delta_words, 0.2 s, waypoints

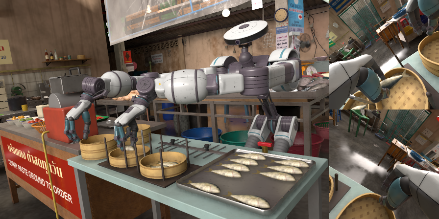R -412 267 1168, 1 100 0, -71 0 -71, 19, tips 21 38 153, 29 77 154, 6 77 155. L -185 296 1051, -2 100 -7, 71 7 70, 16, tips 22 -33 153, 23 -82 155, 9 -56 78. Base. Camera 379, -2 15 99, 99 11 0

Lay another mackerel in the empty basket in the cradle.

R right 0 close 1t500500500i500500500m500500500 L right 1 down 3 near 1 close 15t501489497i502512497m500500500 B500500500
